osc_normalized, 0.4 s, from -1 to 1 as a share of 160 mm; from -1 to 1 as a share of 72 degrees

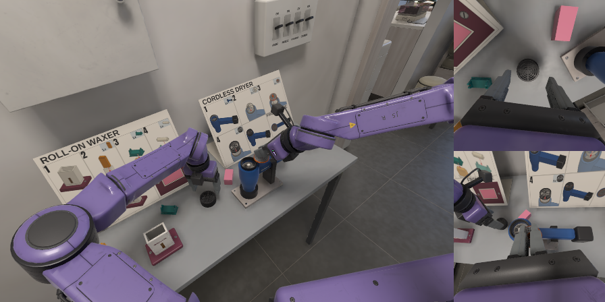R 509 75 208, 57 42 -70, 59 -81 0, 11. L 512 265 77, 5 -2 -100, -37 -93 0, 73. Base. Camera 58 213 640, 74 -5 -67, -15 -99 -8

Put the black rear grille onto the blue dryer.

[0.019, 0.176, -0.097, 0.002, 0.004, 0.023, 1.00, -0.001, 0.012, -0.111, 0.013, 0.027, 0.000, -0.80, 0.000, 0.000, 0.000]
